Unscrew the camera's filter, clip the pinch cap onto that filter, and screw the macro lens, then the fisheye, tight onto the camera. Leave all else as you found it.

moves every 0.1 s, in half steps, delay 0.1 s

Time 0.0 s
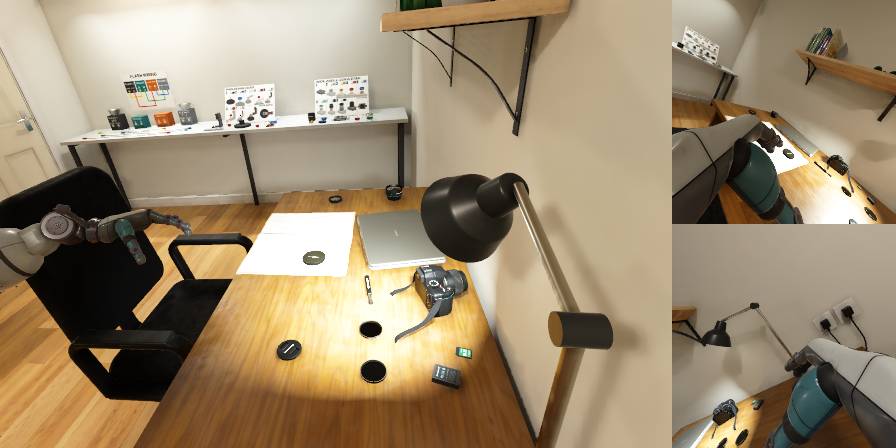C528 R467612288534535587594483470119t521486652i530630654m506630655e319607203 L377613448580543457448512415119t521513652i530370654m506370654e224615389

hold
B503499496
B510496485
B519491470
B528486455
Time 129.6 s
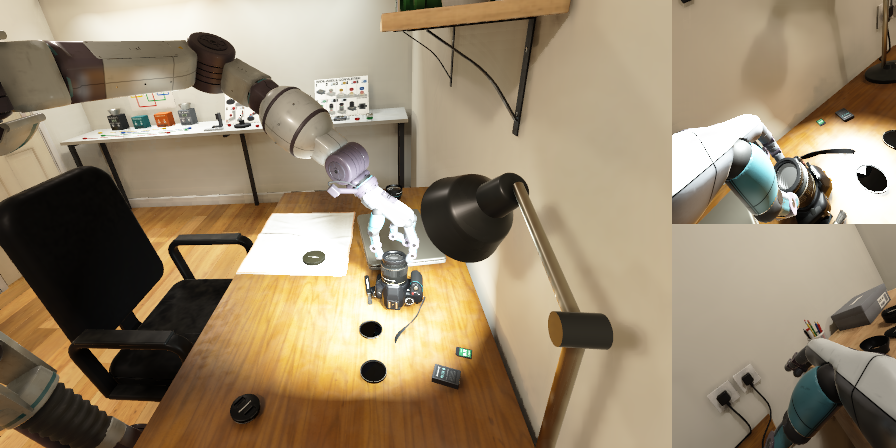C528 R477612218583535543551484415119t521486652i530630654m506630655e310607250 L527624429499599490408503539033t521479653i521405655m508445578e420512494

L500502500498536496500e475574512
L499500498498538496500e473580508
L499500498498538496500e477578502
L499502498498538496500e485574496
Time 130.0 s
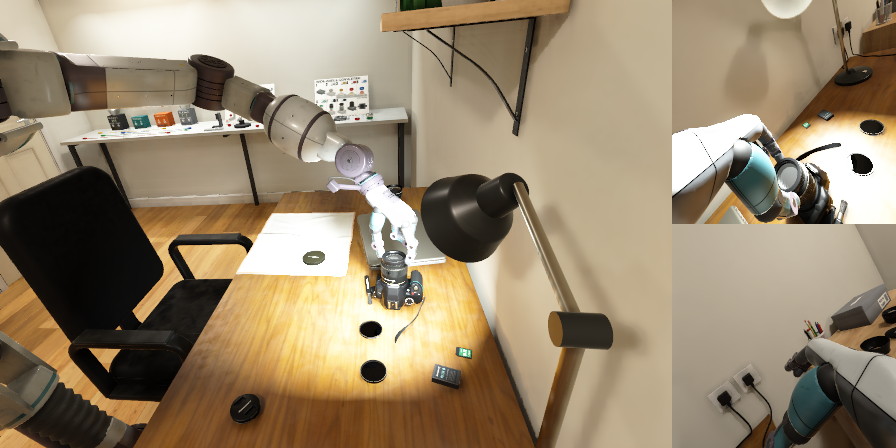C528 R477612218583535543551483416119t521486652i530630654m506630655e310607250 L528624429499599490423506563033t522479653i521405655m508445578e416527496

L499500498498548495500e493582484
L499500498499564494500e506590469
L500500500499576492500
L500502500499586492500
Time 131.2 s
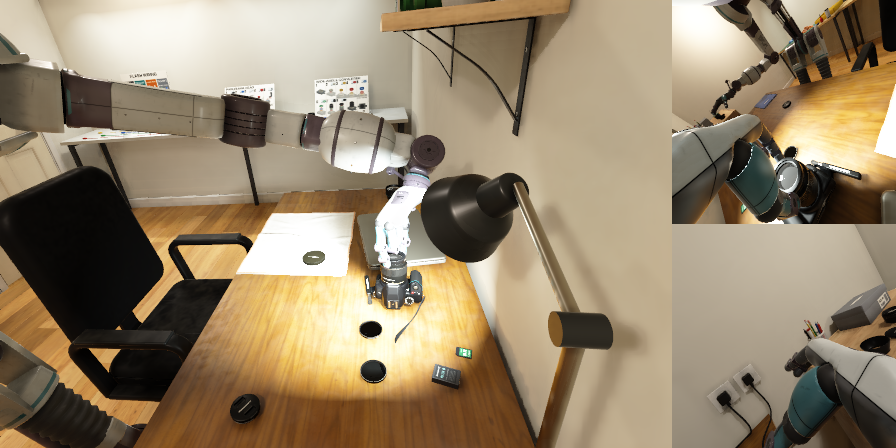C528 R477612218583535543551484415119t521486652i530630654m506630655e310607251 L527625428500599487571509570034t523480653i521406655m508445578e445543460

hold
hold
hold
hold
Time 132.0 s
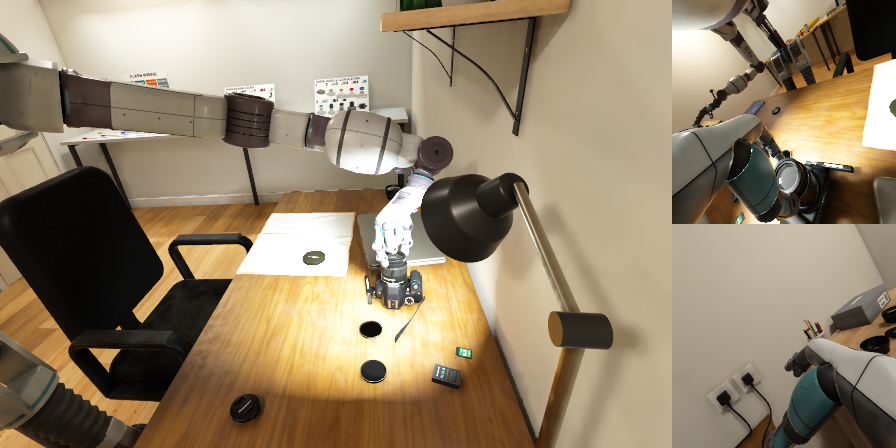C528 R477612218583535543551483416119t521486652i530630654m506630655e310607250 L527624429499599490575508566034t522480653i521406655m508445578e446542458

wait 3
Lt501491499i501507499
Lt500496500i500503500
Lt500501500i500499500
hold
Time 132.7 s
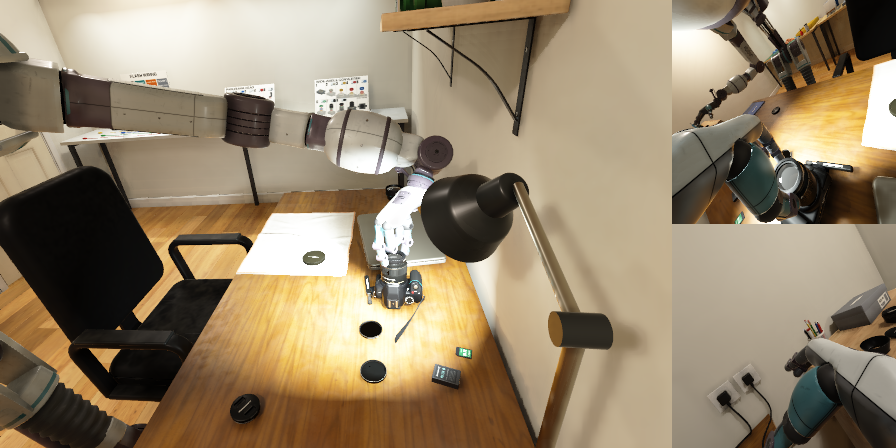C528 R477612218583535543551483416119t521486652i530630654m506630655e310607250 L527624429499599490575507566036t521481653i521405655m508445578e446542458

hold
Lt500501500i500499500
Lt500501500i500498500
Lt500505500i500495500m500501502
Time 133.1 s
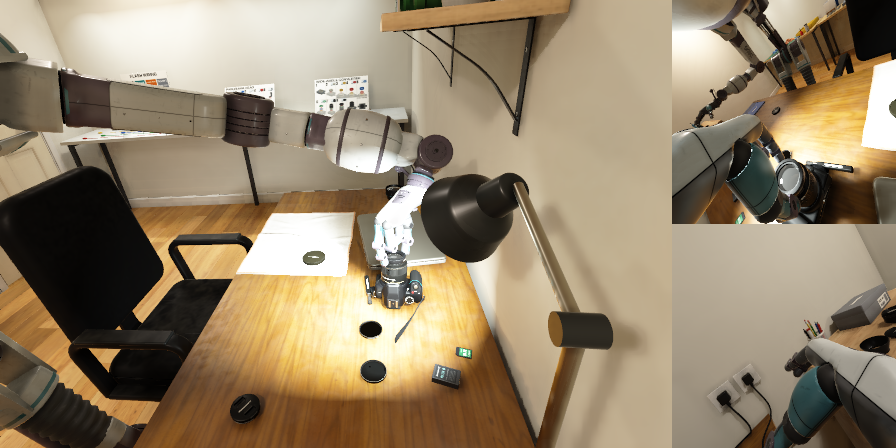C528 R477612218583535543551483416119t521486652i530630654m506630655e310607250 L527624429499599490575507566039t521483653i521404655m508445578e446542458

Li500495500m500501507
Lm500502509
Lt500499500m500501509
Lm500499507
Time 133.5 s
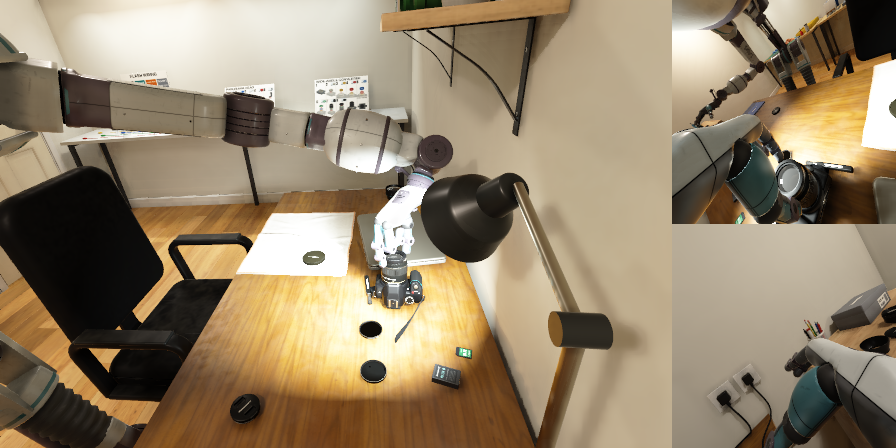C528 R477612218583535543551483416119t521486652i530630654m506630655e310607250 L527624429499599490575507566043t521487653i521399655m508447588e446542458

Lm500499505
hold
hold
L500498500498484501500
L500498500500464504500e478500534
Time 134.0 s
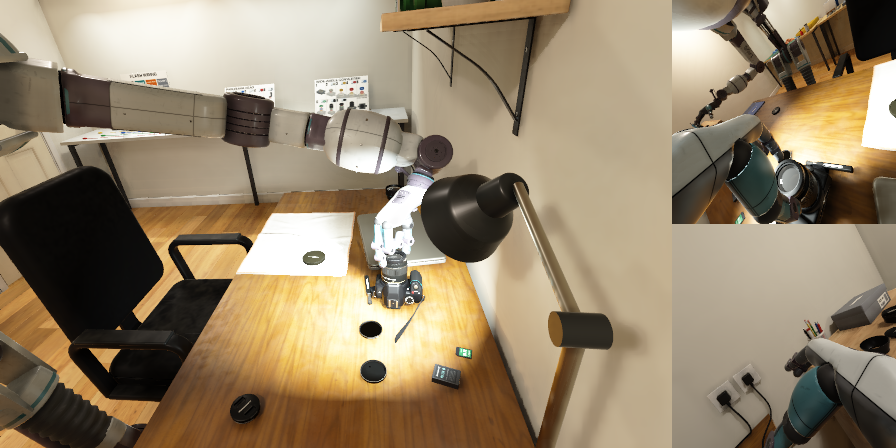C528 R477612218583535543551483416119t521486652i530630654m506630655e310607250 L527624429499599490574507566042t521485653i521399655m508446592e445542459

L499500503501434506500
L500500500500410509500e431508591
L499500503500394509500
L498498501498390510500
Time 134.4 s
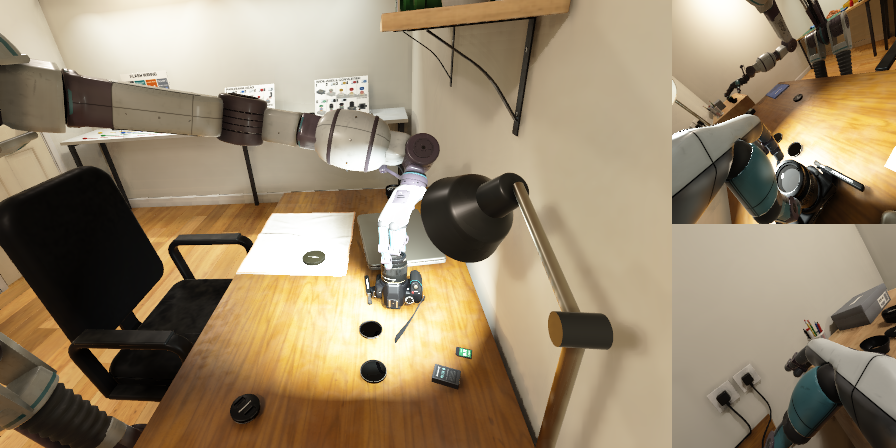C528 R477612218583535543551484416119t521486652i530630654m506630655e310607250 L527624429499600491533509594043t521486653i521399655m508446593e434543474

L498496501497394508500e403496595
L498496501497400508500
L499496498498410505500e428472568
L497504497497422503500e448464554
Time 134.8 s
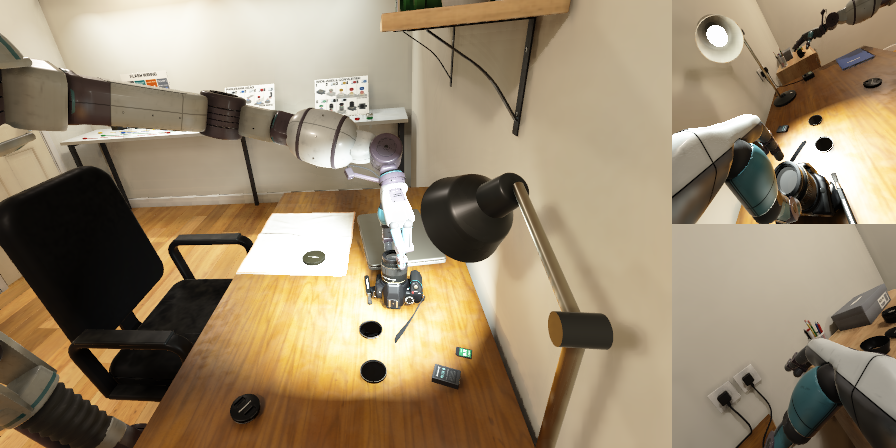C528 R477612218583535543551483416119t521486652i530630654m506630655e310606250 L528623429498600491461508592043t521486653i521399655m508446593e418540490

L499500498497432503500e468450541
L501498502499438503500e486430528
L500500500499446503500e503420516
L499498498499456503500e514420507
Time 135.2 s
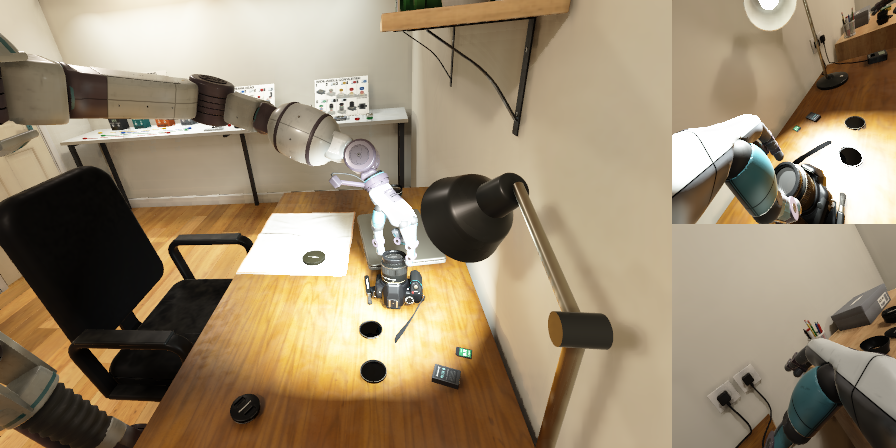C528 R477612218583535543551483416119t521486652i530630654m506630655e310607250 L528624429498599490423505564043t521485653i521399655m508446593e415527496

L498500501499462503500
L498500501502464504500e520434495
L499498503502464504500
L500498500502464504500e512468492
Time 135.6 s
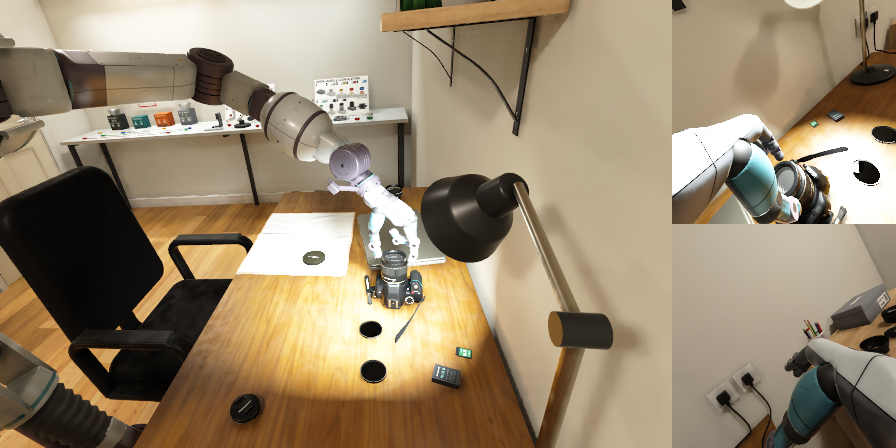C528 R477612218583535543551483416119t521486652i530630654m506630655e310607250 L527624429499599489409503541043t521485653i521399655m508446593e418515496

L500500500500460504500
L502498499500454504500
L501502502502450505500
L502500499502448504500e499528498
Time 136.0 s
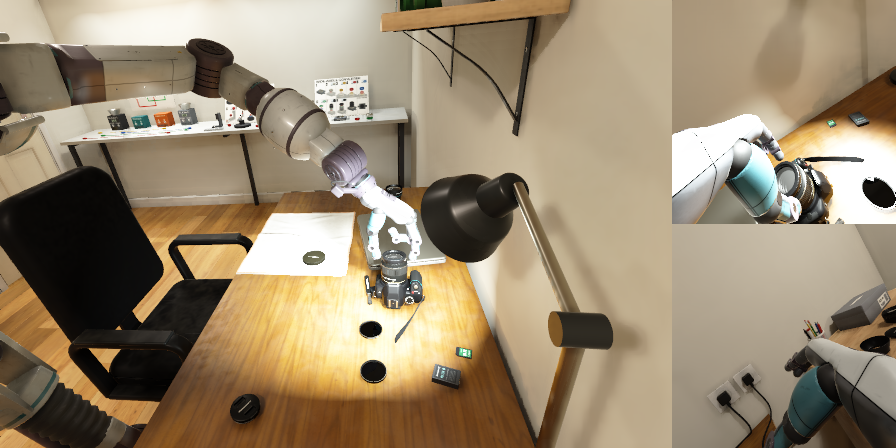C528 R477612218583535543551484416119t521486652i530630654m506630655e310606250 L527624429498599488401500517042t521485653i521399655m508446593e418516496

L502498499502436505500
L500500500501418508500
L501498497502404510500e543526463
L500500500503396512500
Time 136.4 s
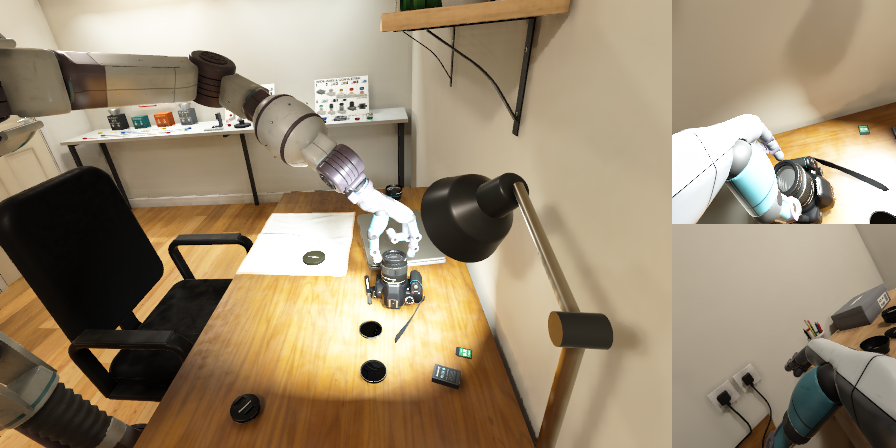C528 R477612218583535543551483416119t521486652i530630654m506630655e310607250 L527624429499599488404496472042t521485653i521399655m508446593e419522494

L499500498504394514500e571518435
L497504499504392514500
L501498497504392514500e574524420
L497502499505390515500
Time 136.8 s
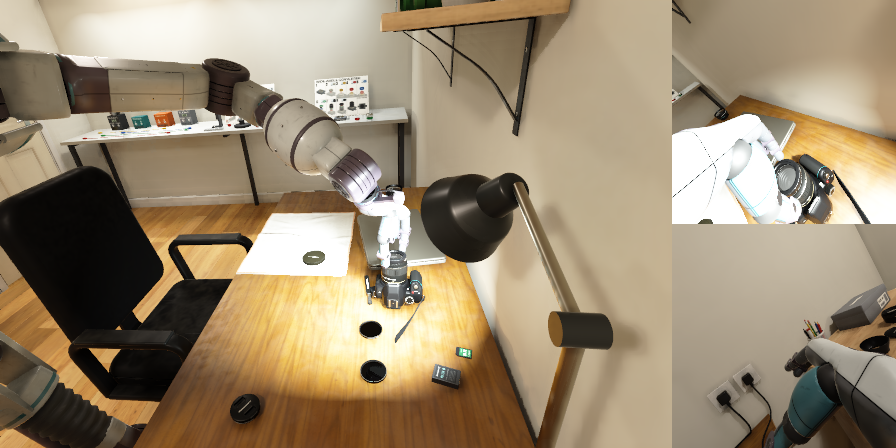C528 R477612218583535543551483415119t521486652i530630654m506630655e310607251 L527623430501599487458489410043t521485653i521399655m508446593e434528480

L498500496505398515500e561528422
L496502495502416514500
L498500496501440511500
L497500499501470506500
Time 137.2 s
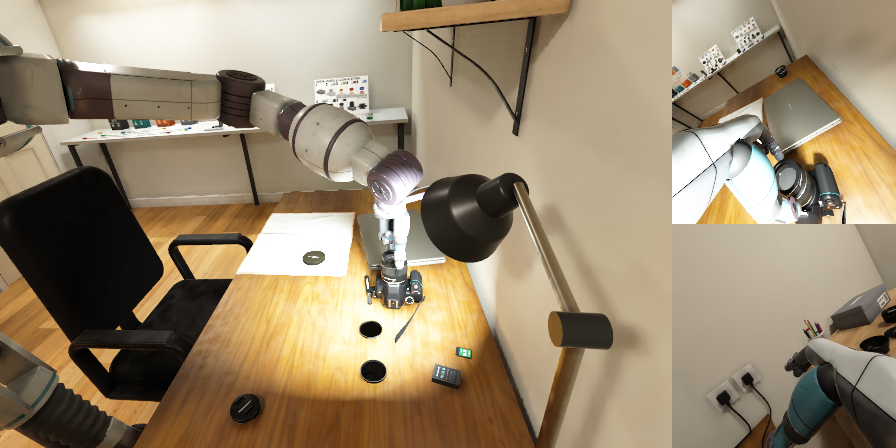C528 R477612218583535543551484415119t521486652i530630654m506630655e310607251 L527624430501599489517489402042t521485653i521399655m508446593e441532470

hold
hold
L500500500501500502500
hold
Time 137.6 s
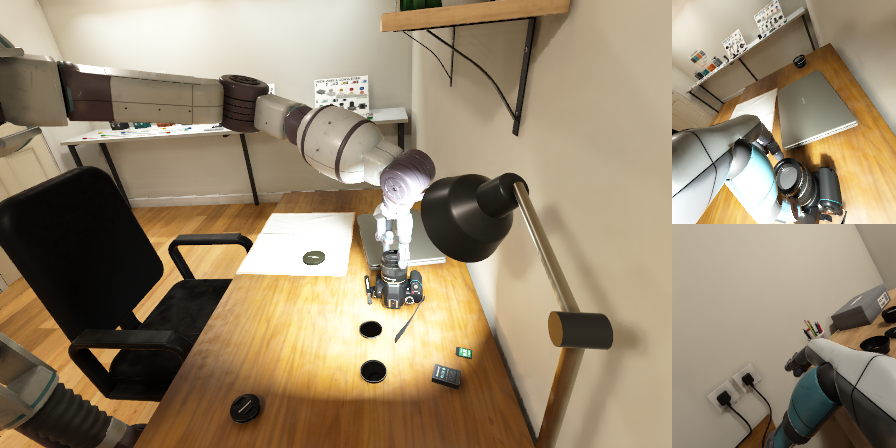C528 R477612218583535543551483415119t521486652i530630654m506630655e310607250 L527624429500599489530489405042t521485653i521399655m508446593e443534467

hold
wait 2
L499502498
hold
hold
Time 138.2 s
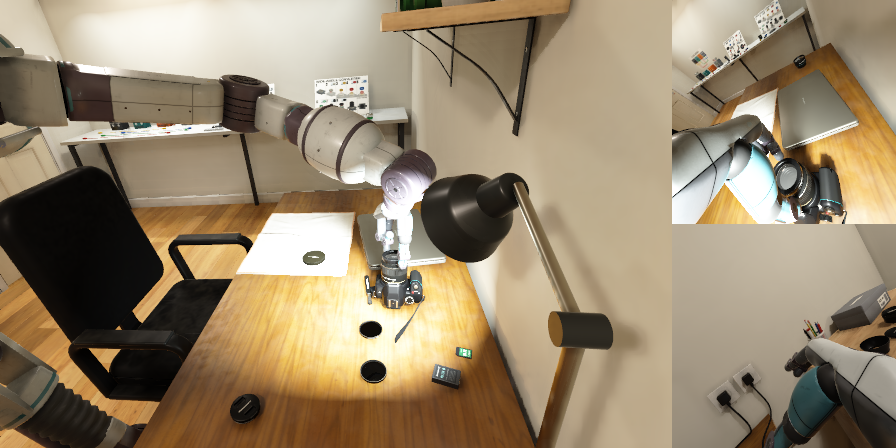C528 R477612218583535543551483416119t521486652i530630654m506630655e310607250 L527624429500599489531490405042t521485653i521399655m508446593e443534466

hold
L500500500500502500500t500499500i500501500
L498500501t500495500i500505500
L499500503499504498500t500492500i500508500
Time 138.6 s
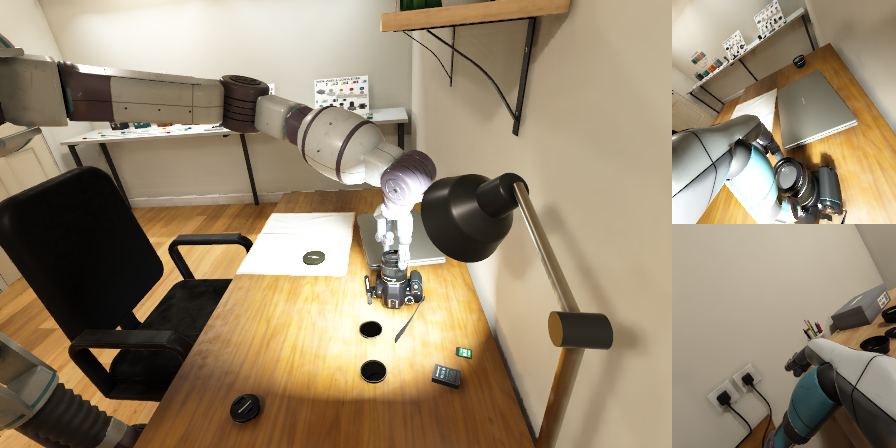C528 R477612218583535543551483416119t521486652i530630654m506630655e310607250 L527624429500599489530490405040t521484653i521400655m508446593e443534466

Lt500490500i500510500
L500500500499504498500t501500500i500501500
L501500497500504500500t501496499i501505499m500500498
L502500499500504500500t501491498i502511498m500501496
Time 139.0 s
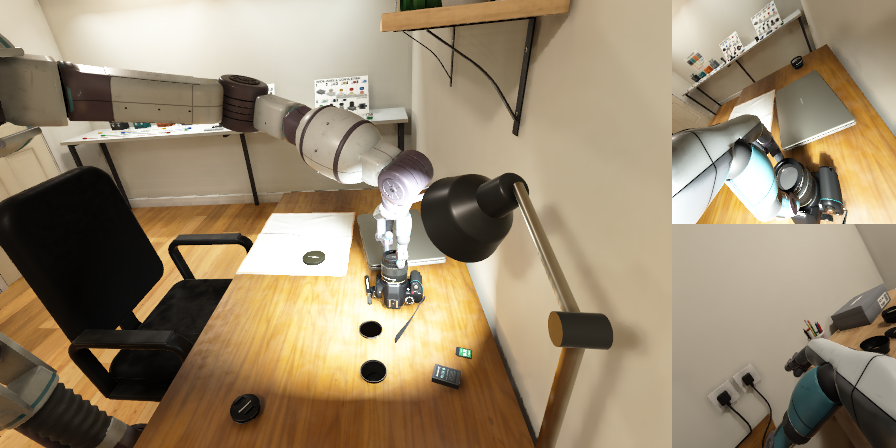C528 R477612218583535543551483416119t521486652i530630654m506630655e310607250 L527624430500599489527489404035t522480653i521403655m508446592e443534467

L502500499500506500500t500489498i502513498
L500500500501522497500t500486498i502515498m500500496e492486512
L500500500500542496500m500500496
L500500500499566492500m500500496
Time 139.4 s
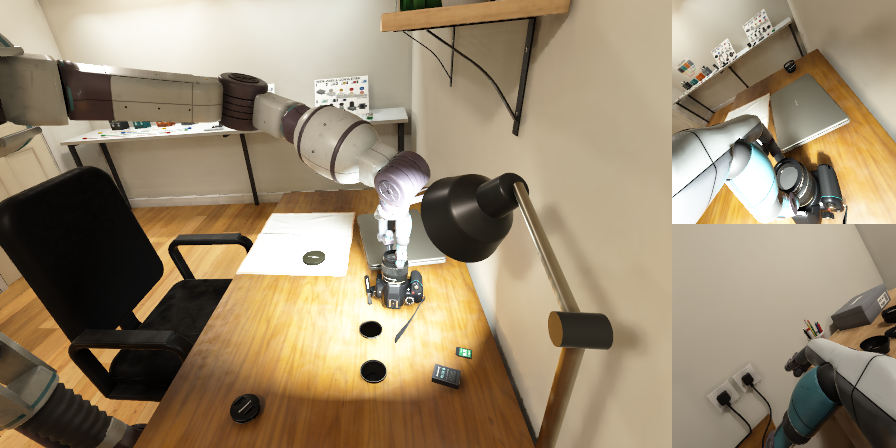C528 R478612218583535543551483416119t521486652i530630654m506630655e310607250 L527624430500599489512490401033t521479653i522405654m508446587e441532470

L498504501499586489500m500500496e457474561
L498500501499596489500
L499500498499598489500m500500496e443472568
L499502498498598490500
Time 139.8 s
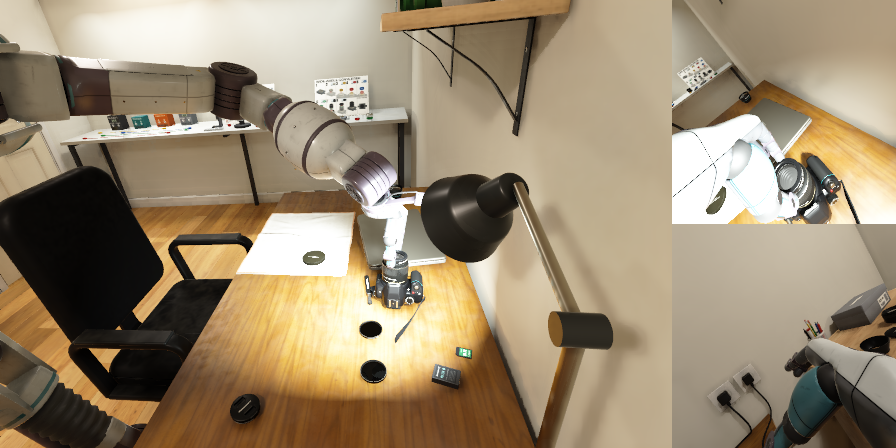C528 R477612218583535543551483416119t521486652i530630654m506630655e310607250 L527624430499600490450491414032t521478653i522405654m509446582e432527482

L499502498497598488500m500499497e435478565
L499502498497598488500
L499502498497598488500e444478550
L500502500497592488500t503487499m500499499
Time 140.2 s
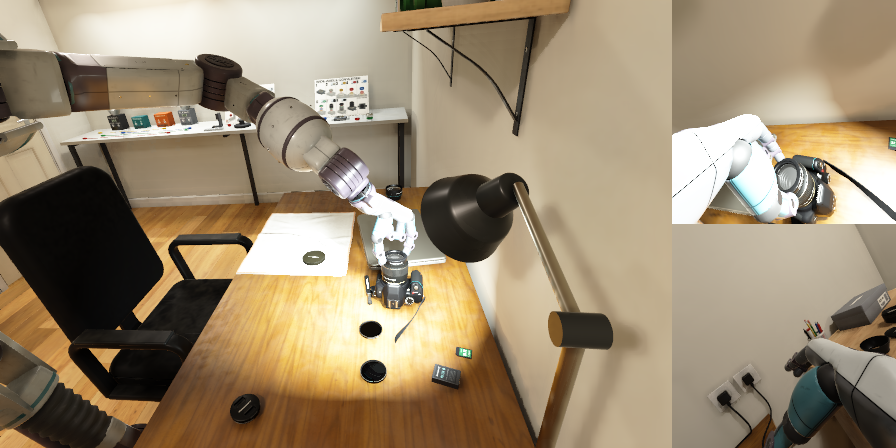C528 R477612218583535543551483416119t521486652i530630654m506630655e310607250 L527624429499600491406496466033t520478653i522405654m509445579e421522493

L500502500496584491500e472470526
L499502498497570493500
L501502497495550494500
L502502499496536495500
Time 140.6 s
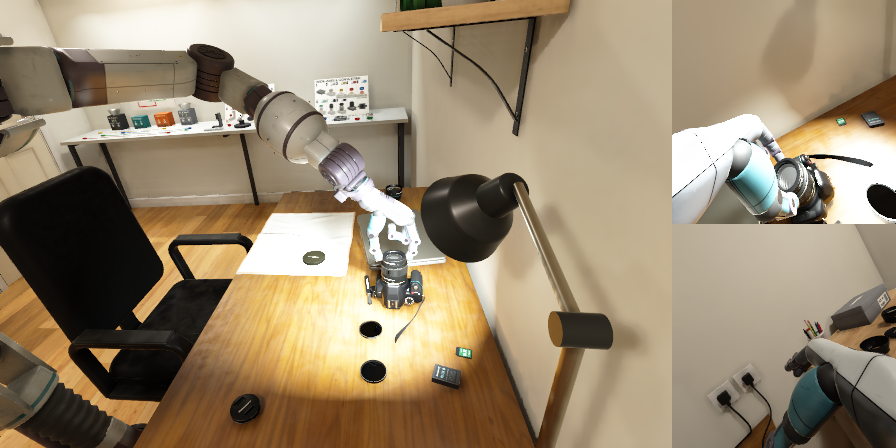C528 R477612218583535543551483416119t521486652i530630654m506630655e310607250 L527624429499600491401500512033t521479653i522405654m508444578e418517496

L500502500497532497500e514468492
L499500498498532496500
L499500498498532496500
L500502500499532498500e498514501
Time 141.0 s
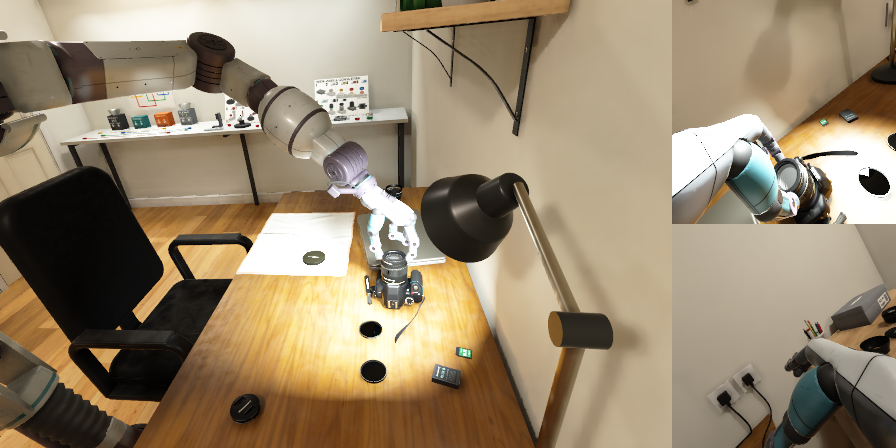C528 R477612218583535543551483415119t521486652i530630654m506630655e310607250 L527624429500599490407504538033t521479653i522405654m508444578e420511494

L502500499498532496500e483550510
L499502498498534496500e473574512
L499500498498536496500e473580508
L499500498498536496500e479578503
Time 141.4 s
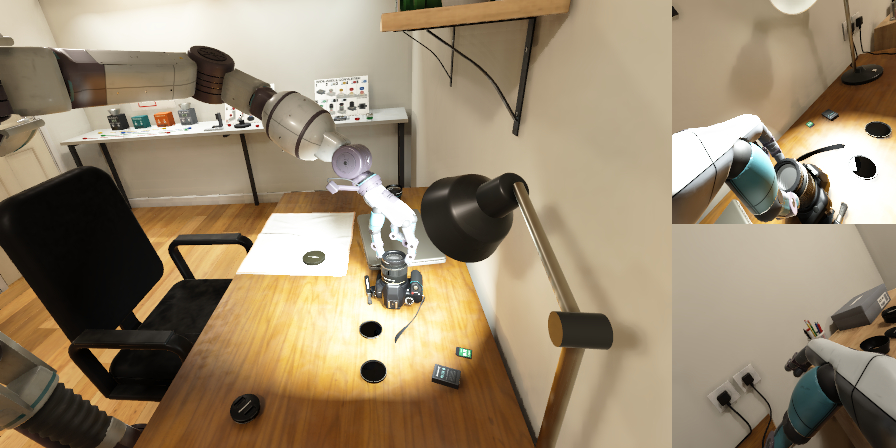C528 R477612218583535543551483416119t521486652i530630654m506630655e310607250 L527624429500599490417506556033t521479653i522406654m508444578e418518496

L500502500498538496500
L500500500499548494500
L499500498499560494500t503486498i501513499
L499502498499570494500
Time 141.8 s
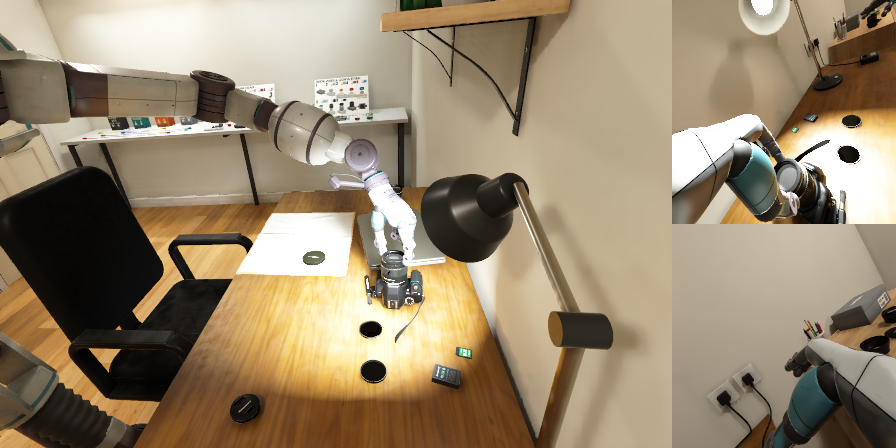C528 R477612218583535543551483416119t521486652i530630654m506630655e310607250 L527624429500599490438508578034t521479653i522406654m508444578e415532495

L499500498500582491500e551534448
L499502498500592491500
L501502497500596491500e582516419
L501506497501598493500
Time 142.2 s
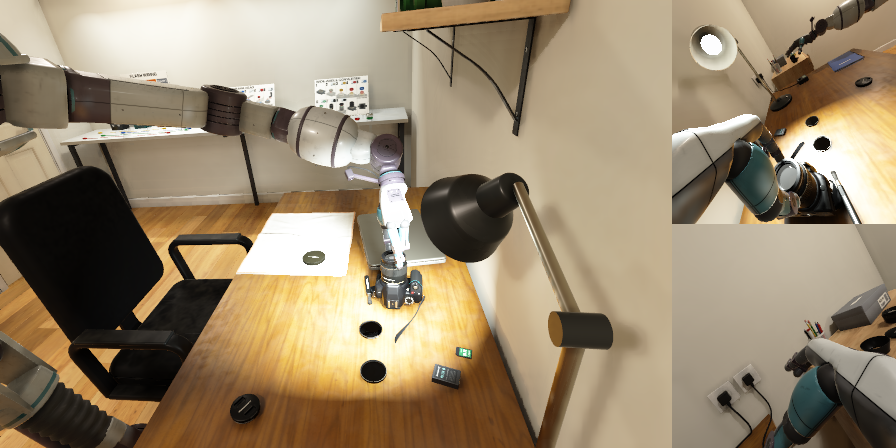C528 R477612218583535543551483415119t521486652i530630654m506630655e310607251 L527624429501599489501511599033t522479653i521406655m508444578e428541482

L499504498503600492500e591498401
L499506498503598492500
L499504498504584494500e569488411
L499504498505564496500
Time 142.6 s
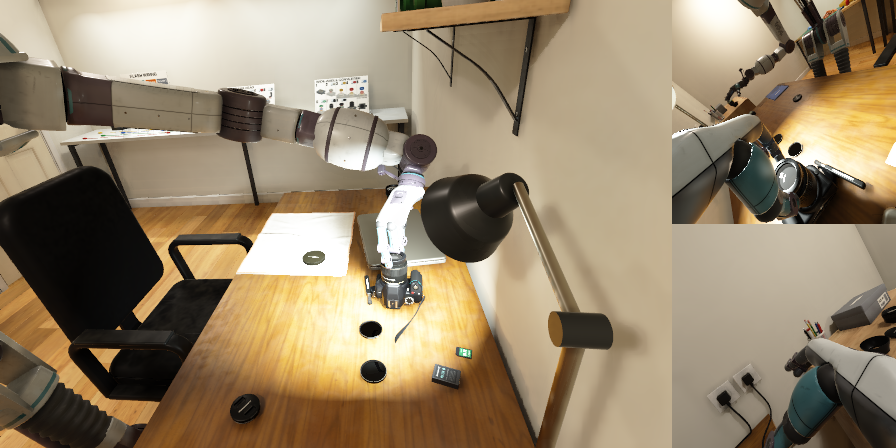C528 R477612218583535543551483415119t521486652i530630654m506630655e310607251 L527625429501599487563509577034t522480653i521407655m508444578e443540464

L498504501506538499500e532484459
L499504503
hold
Lt499485498
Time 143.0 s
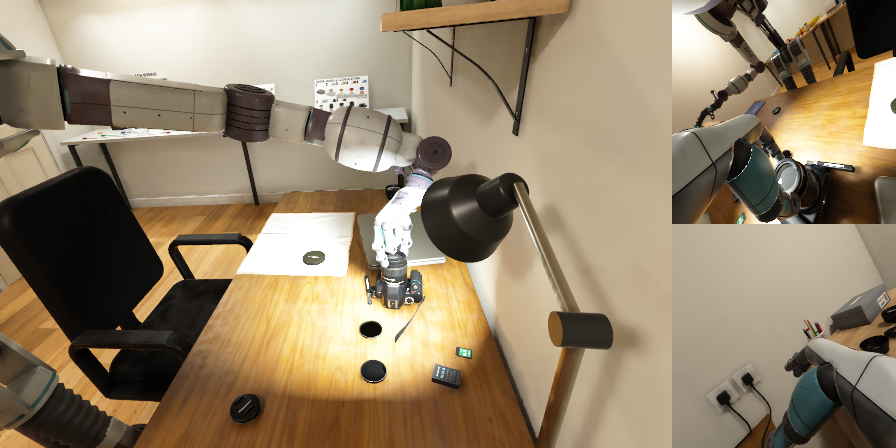C528 R477612218583535543551484415119t521486652i530630654m506630655e310607250 L527625429500599488575508566034t523480653i522407655m508444578e447538459

hold
L500502500502502499500
L501504502504510498500
L502504504503518497500
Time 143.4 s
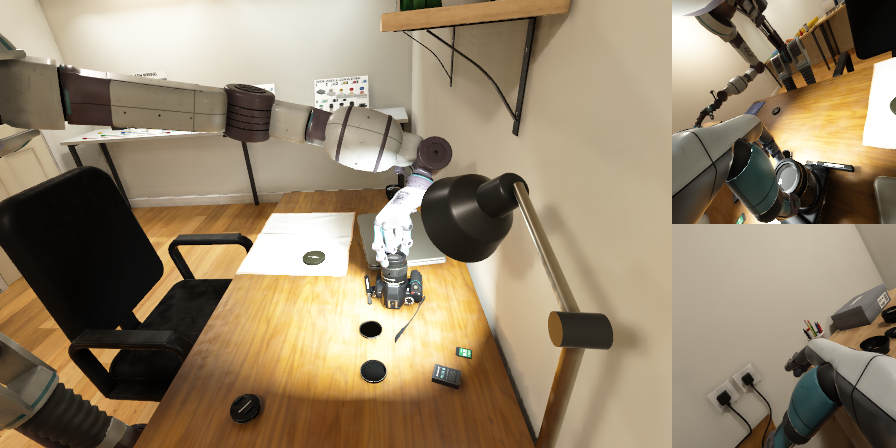C528 R477612218583535543551483416119t521486652i530630654m506630655e310607250 L527625429500599488577508564034t522480653i521407655m508444578e447538458

L501502502503524497500
L501502502501524497500
L501502502502516499500
hold
